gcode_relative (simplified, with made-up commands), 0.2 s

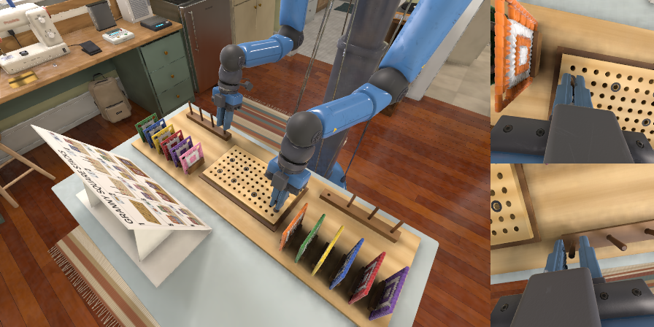R 452 -207 77, 30 0 -95, 0 -100 0, 22. L 591 124 78, 30 0 -95, 0 -100 0, 7. Base. Camera 891 278 634, -48 -43 -77, -64 76 -2

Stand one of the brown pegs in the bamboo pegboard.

T1 G91 G1 X0.4 Y-0.6 Z-2.1
T2 G91 G1 X-0.9 Y0.1 Z-1.6 A0.0 B0.0 C0.0 S0.0
